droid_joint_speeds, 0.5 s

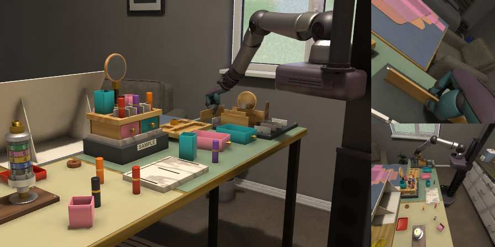R joints 14 87 -17 44 -105 -32 97, 755 -178 36, 3 1 -100, 98 22 3, 0, tips 16 37 124, 24 52 126, 6 52 124, -10 40 62, -21 40 56. Torso joints 842. Base. Camera -621 1188 452, 73 -64 -24, -65 -76 1

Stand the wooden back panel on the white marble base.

[-0.02, -0.12, -0.03, 0.11, -0.01, -0.03, 0.02, 1.00, 0.000, 0.002, -0.001, 0.000, 0.000, 0.000, 0.000, 0.000, 0.000, 0.000, 0.001, -0.006, -0.002, 0.002, -0.007, 0.000, 0.000, 0.000, 0.000]
